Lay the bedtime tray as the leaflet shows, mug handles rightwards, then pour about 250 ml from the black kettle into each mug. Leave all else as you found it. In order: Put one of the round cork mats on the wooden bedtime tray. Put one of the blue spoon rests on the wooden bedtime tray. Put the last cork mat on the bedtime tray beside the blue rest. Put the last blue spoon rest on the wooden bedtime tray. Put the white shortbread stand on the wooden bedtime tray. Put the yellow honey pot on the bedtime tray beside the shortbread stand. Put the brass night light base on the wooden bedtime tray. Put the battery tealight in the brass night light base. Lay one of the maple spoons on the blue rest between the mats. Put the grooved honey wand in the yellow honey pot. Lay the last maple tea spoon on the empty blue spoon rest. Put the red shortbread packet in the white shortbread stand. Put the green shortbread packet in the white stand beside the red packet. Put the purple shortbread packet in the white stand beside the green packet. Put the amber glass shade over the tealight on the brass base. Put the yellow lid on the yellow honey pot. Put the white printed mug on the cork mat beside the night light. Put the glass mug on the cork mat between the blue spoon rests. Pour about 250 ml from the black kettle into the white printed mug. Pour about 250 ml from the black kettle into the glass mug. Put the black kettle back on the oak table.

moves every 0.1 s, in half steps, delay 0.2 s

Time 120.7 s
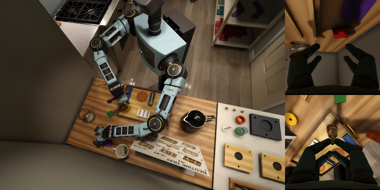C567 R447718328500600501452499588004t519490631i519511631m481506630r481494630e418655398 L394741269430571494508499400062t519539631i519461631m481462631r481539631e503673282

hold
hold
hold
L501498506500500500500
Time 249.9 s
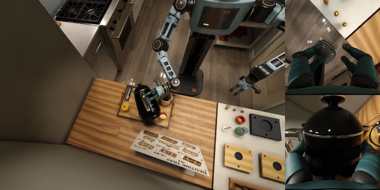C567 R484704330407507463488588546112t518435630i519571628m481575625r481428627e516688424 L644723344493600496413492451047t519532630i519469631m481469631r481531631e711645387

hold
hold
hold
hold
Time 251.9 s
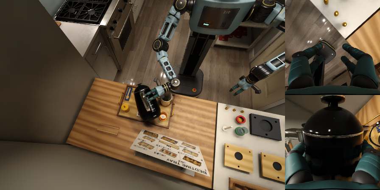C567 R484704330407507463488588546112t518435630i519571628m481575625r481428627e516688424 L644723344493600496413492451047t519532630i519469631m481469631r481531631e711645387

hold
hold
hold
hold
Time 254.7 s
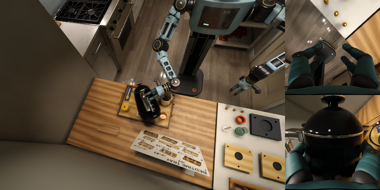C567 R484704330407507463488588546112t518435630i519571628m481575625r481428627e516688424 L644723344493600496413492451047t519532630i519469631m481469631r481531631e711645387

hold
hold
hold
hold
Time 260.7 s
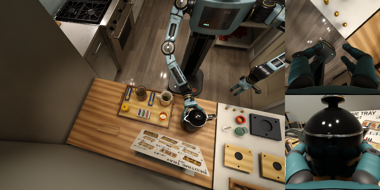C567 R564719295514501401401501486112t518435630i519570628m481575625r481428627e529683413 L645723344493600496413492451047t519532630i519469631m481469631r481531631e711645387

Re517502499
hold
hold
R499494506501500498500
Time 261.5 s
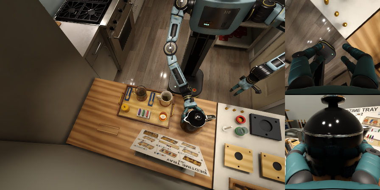C567 R564722295514502401401501486112t518435630i519570628m481575625r481428627e531684412 L645723344493600496413492451047t519532630i519469631m481469631r481531631e711645387

hold
hold
R500496504
R498500503
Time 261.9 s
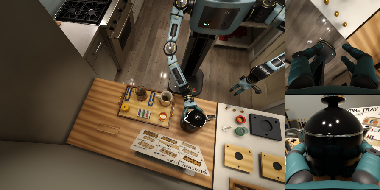C567 R564722295514502401401500486112t518435630i519570628m481575625r481428627e531684412 L645723344493600496413492451047t519532630i519469631m481469631r481531631e711645387

hold
R497500505
hold
hold
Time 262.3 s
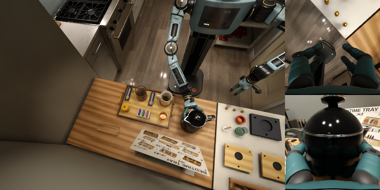C567 R564722295514502401401500486112t518435630i519570628m481575625r481428627e532684412 L645723344493600496413491451047t519532630i519469631m481469631r481531631e710645387

R496504507506502499500t500520504i500465507m500462509r500537508
R496506507t500507502i500488504m500488505r500512505
Rt500499500i500501499m500501499r500499499
R496508507501500498500t500497500i500503498m500503498r500497498
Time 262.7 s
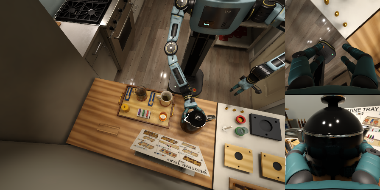C567 R564723294513503401401500487112t518434629i519570628m481575625r481428626e532684412 L645723344493600496413491451047t519532630i519469631m481469631r481531631e710645386

R496508507t500496500i500505497m500505497r500496497
R496508507t500486492i500513492m500511493r500488493
R497506505t500487491i500512493m500511493r500487492
Ri500506496m500504497r500493496
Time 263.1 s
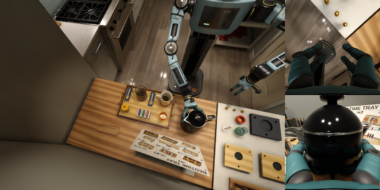C567 R564723295513504401401500487112t518428628i519574626m481579623r481423624e532684412 L645723345493600496413491451047t519532630i519469631m481469631r481531631e710645386

R500500504t500499499i500498501m500497501r500502501
R500500507t500503502m500494504r500506504
R497500524
R493498545i500499501m500497502
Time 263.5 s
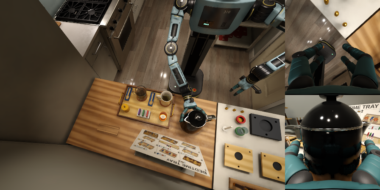C567 R564724295513504401401500487112t518418621i519581622m481582621r481416620e533684412 L645723344493600496413491451047t519532630i519469631m481469631r481531631e710645386

R491496565
R489494575
R489492587
R488486596
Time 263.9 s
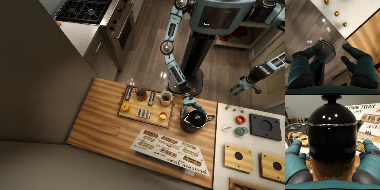C567 R563725302513505401401500487112t518421623i519579623m481579623r481421623e526686416 L645723344493600496413491451047t519532630i519469631m481469631r481531631e710645386

R487470600
R487450598
R489420578
R493396557
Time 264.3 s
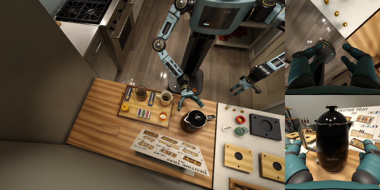C567 R561721319513505401401500487112t518421623i519579623m481579623r481421623e510686427 L645723344493600496413491451047t519532630i519469631m481469631r481531631e710645386

R495382539
R497382528e453440508
R500400523e462436497
R498422518e472440492
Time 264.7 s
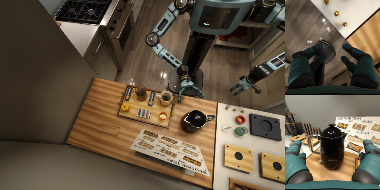C567 R560706326513505401401500487112t518421623i519579623m481579623r481421623e502681432 L645723344493600496413492451047t519532630i519469631m481469631r481531631e710645386

R500452512e484460492
hold
hold
hold
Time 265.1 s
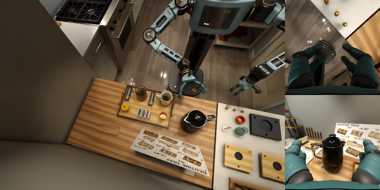C567 R559694328513504401401500487112t518421623i519579623m481579623r481421623e496671431 L645723345493600496413492451047t519532630i519469631m481469631r481531631e710645386

hold
hold
hold
R497500501
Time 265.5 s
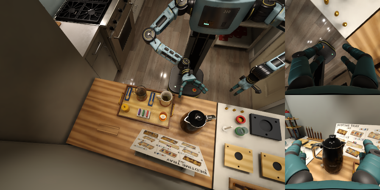C567 R559693328513504401401500487112t518421623i519579623m481579623r481421623e496671431 L645723344493600496413492451047t519532630i519469631m481469631r481531631e710645386

R496502500
hold
hold
hold
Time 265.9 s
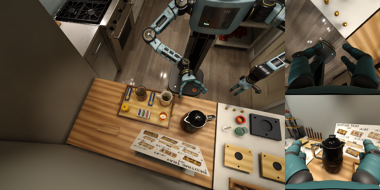C567 R559694328513504401401500487112t518421623i519579623m481579623r481421623e496671431 L645723344493600496413492451047t519532630i519469631m481469631r481531631e710645386

hold
hold
hold
hold
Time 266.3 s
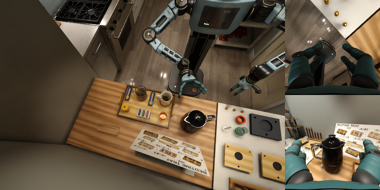C567 R559694328513504401401500487112t518421623i519579623m481579623r481421623e496671431 L645723344493600496413492451047t519532630i519469631m481469631r481531631e710645386

hold
hold
hold
hold
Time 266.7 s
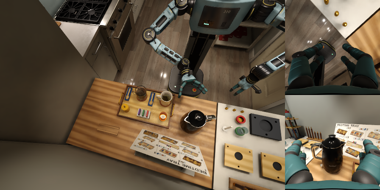C567 R559694328513504401401500487112t518421623i519579623m481579623r481421623e496671431 L645723344493600496413492451047t519532630i519469631m481469631r481531631e710645386

hold
hold
hold
hold
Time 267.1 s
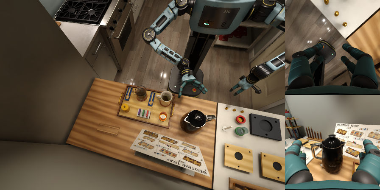C567 R559694328513504401401500487112t518421623i519579623m481579623r481421623e496671431 L645723344493600496413492451047t519532630i519469631m481469631r481531631e710645386

hold
hold
hold
hold
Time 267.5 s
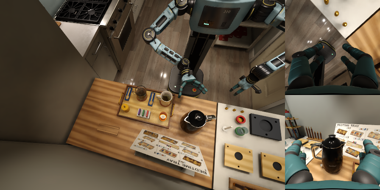C567 R559694328513504401401500487112t518421623i519579623m481579623r481421623e496671431 L645723344493600496413492451047t519532630i519469631m481469631r481531631e710645386

done
